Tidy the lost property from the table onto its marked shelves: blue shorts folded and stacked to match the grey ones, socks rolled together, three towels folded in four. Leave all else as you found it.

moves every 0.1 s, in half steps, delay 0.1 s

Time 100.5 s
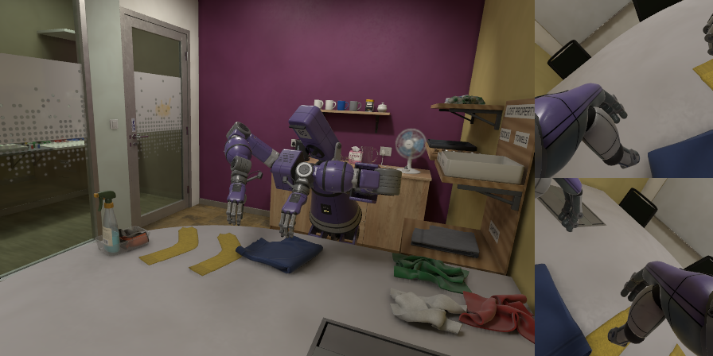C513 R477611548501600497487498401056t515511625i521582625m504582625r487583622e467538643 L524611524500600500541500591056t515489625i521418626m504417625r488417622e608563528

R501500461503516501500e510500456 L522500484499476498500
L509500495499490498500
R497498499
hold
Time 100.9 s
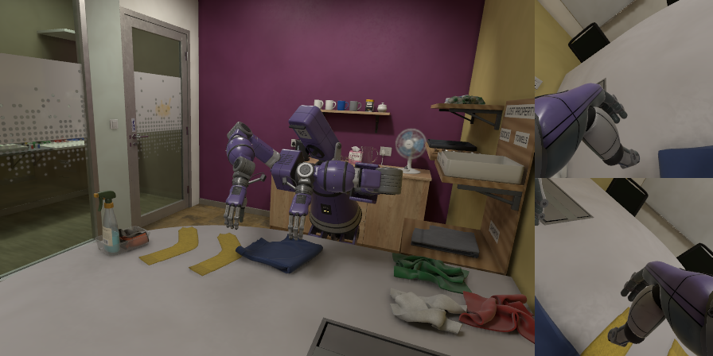C513 R477611540500600500475500403056t515511625i521583625m504582625r487583622e469537633 L529611520500600499524501597056t515489625i521418626m504417625r488416622e609563528

R500500500
hold
hold
R501500502
hold
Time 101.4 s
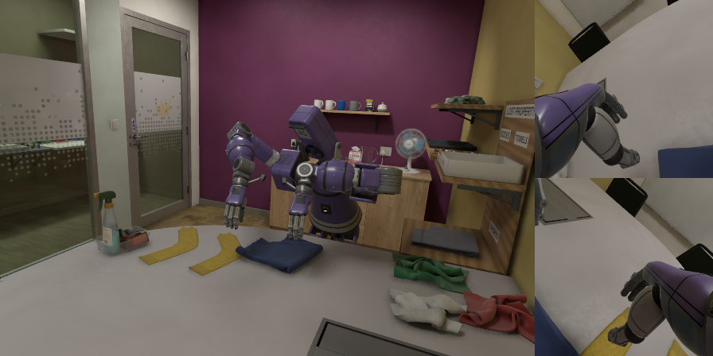C513 R476611540500600500476500403056t515511625i521583625m504582625r487583622e469537633 L528611521500600499524501597056t515489625i521418626m504417625r488416622e609563528

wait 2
B499499501
B498497504
B498494509
B497491513
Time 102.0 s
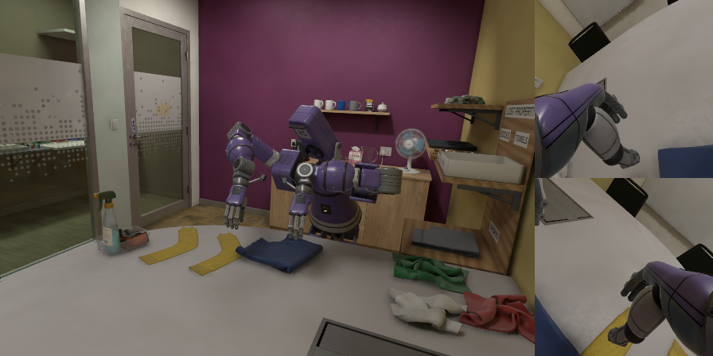C513 R477611540500600500476500403056t515511625i521583625m504582625r487583622e469537634 L529611521500600499524501597056t515489625i521418626m504417625r488416622e609563529

B496488516
B495485520
B495482524
B494480527
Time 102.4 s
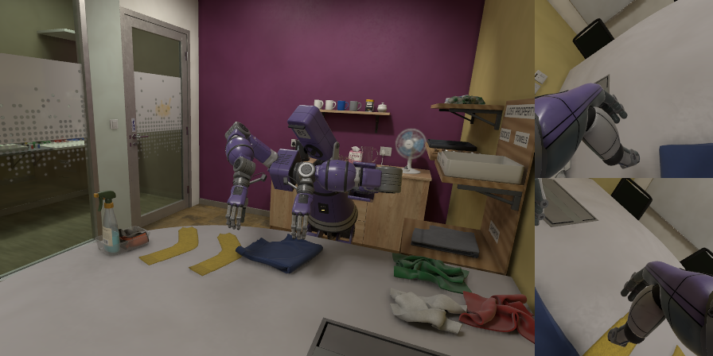C513 R478611539500600500481500402056t515511625i521583625m504582625r487583622e466537632 L531611522500600499519501598056t515489625i521418626m504417625r488416622e611563534

B493478530
B492476533
B492474536
B491471540
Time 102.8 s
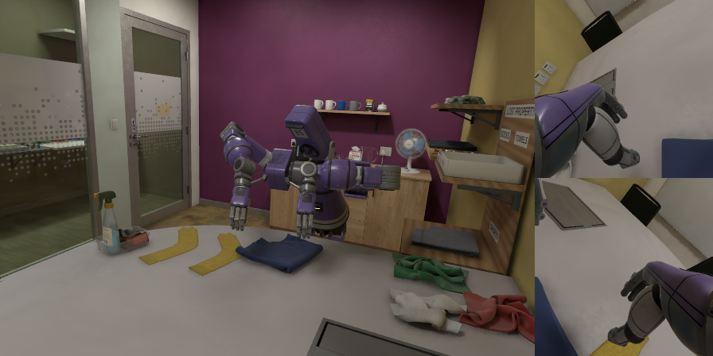C513 R481611537500600500489500401056t515511625i521583625m504582625r487583622e461537628 L536611525500600499511501599056t515489625i521418626m504417625r488416622e614563543

B491469541
B490467545
B490465547
B489464549
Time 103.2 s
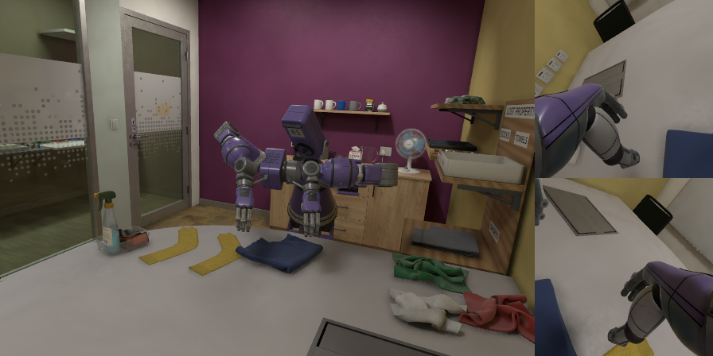C513 R486611534500600500502500400056t515511625i521583625m504582625r487583622e454537622 L541611529500600499498501600056t515489625i521418626m504417625r488416622e617563557

B489463551
B489462552
B489460554
B488459555
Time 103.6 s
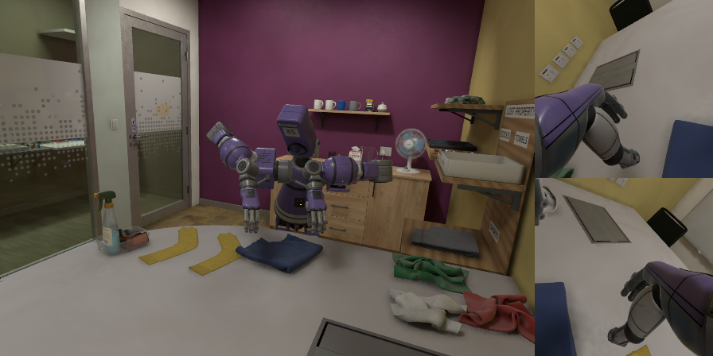C513 R492611532500600500517500401056t515511625i521583625m504582625r487583622e447537614 L547611535500600499483501599056t515489625i521418626m504417625r488416622e618563575

B488459556
B488459556
B488459555
B488459556
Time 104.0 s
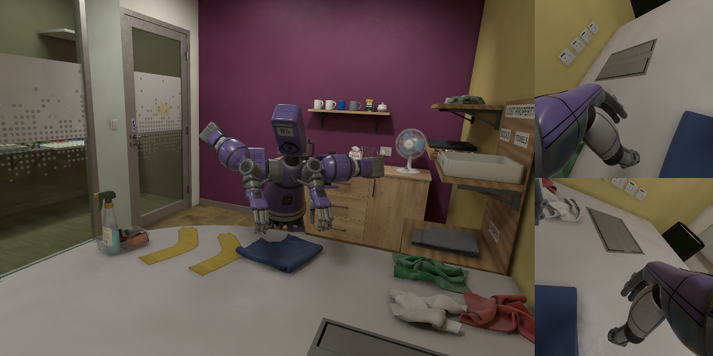C513 R499611531500600500533500406056t515511625i521583625m504582625r487583622e441537605 L553611543500600499467501594056t515489625i521418626m504417625r488416622e616563593

B488459556
B488460555
B489460554
B489461553
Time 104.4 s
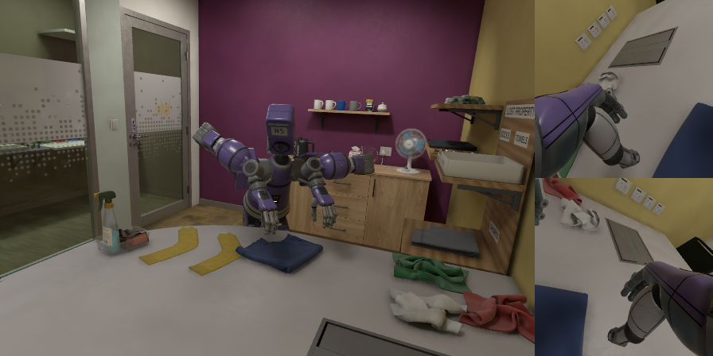C513 R506611531500600500548500412056t515511625i521583625m504582625r487583622e437537594 L557611552500600499452501588056t515489625i521418626m504417625r488416622e611563612

L499500498 B489463551
B489464549
B490465547
B490466546
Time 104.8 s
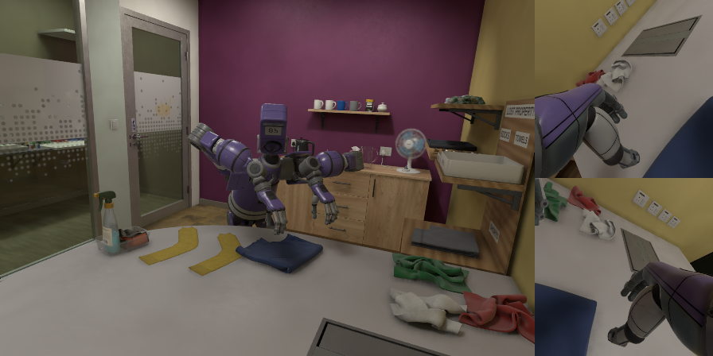C513 R512611531500600500561500421056t515511625i521583625m504582625r487583622e434537583 L559611560500600500439501579056t515489625i521418626m504417625r488416622e603563628

B490469543
B491470541
B492473537
B492475535
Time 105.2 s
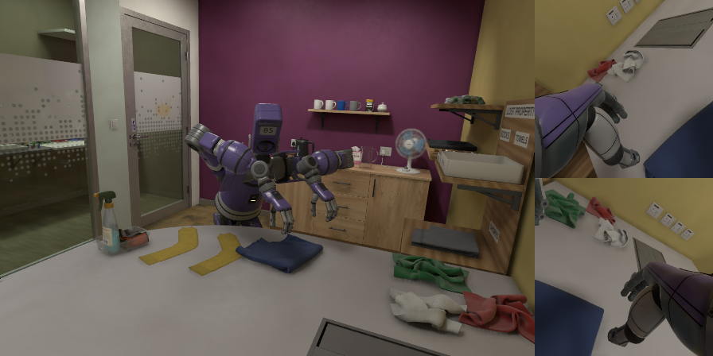C513 R517611533500600500571500430056t515511625i521583625m504582625r487583622e433537574 L560611568501600500429501571056t515489625i521418626m504417625r488416622e595563640

B492477532
B493478529
B494481525
B495484522
